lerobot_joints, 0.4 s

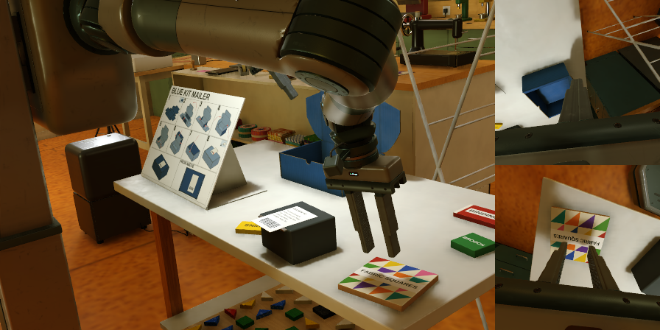R joints 56 84 -89 132 52 -66 44, 395 -452 75, 18 -7 -98, -22 97 -11, 40. L joints 82 47 -89 72 112 -57 -76, 771 285 208, 26 -52 -81, 96 5 27, 0. Torso joints 775. Base. Camera -246 -1100 516, 49 82 -29, 84 -54 -10
{"right_j1.pos": 56.3, "right_j2.pos": 83.7, "right_j3.pos": -89.4, "right_j4.pos": 131.7, "right_j5.pos": 52.3, "right_j6.pos": -65.9, "right_j7.pos": 44.3, "right_grip.pos": 32, "left_j1.pos": 81.6, "left_j2.pos": 46.9, "left_j3.pos": -89.2, "left_j4.pos": 71.5, "left_j5.pos": 111.8, "left_j6.pos": -56.5, "left_j7.pos": -75.8, "left_grip.pos": 0, "t1.pos": 774.6, "forward.pos": 0.0, "left.pos": 0.0, "turn_left.pos": 0.0}

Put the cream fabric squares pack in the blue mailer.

{"right_j1.pos": 54.2, "right_j2.pos": 82.3, "right_j3.pos": -90.5, "right_j4.pos": 128.5, "right_j5.pos": 50.8, "right_j6.pos": -62.9, "right_j7.pos": 43.5, "right_grip.pos": 91, "left_j1.pos": 81.6, "left_j2.pos": 46.9, "left_j3.pos": -89.3, "left_j4.pos": 71.5, "left_j5.pos": 111.8, "left_j6.pos": -56.5, "left_j7.pos": -75.8, "left_grip.pos": 2, "t1.pos": 774.6, "forward.pos": 0.0, "left.pos": 0.0, "turn_left.pos": 0.0}
